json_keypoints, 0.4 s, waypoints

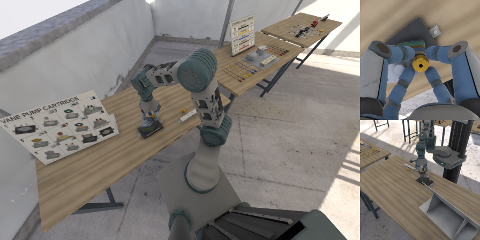R 479 104 109, 0 0 -100, -92 -39 0, 32, tips 0 -25 158, 25 0 158, 0 25 158, -26 0 157. Base. Camera 5 134 719, 51 -23 -83, -41 -91 0
{"arm": {"points": [479.3, 104.5, 229.4, 502.7, 114.5, 109.3, 455.2, 94.1, 109.5], "thumb": [0.0, -25.3, 157.5], "index": [25.5, 0.0, 157.8], "middle": [0.0, 25.4, 157.8], "ring": [-25.9, 0.0, 157.3]}, "base": [0.0, 0.0, 0.000]}

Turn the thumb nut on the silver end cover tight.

{"arm": {"points": [479.6, 104.1, 229.3, 498.4, 111.9, 109.2, 460.0, 95.9, 109.4], "thumb": [0.0, -20.3, 157.5], "index": [19.5, 0.0, 157.8], "middle": [0.0, 19.4, 157.8], "ring": [-20.9, 0.0, 157.3]}}
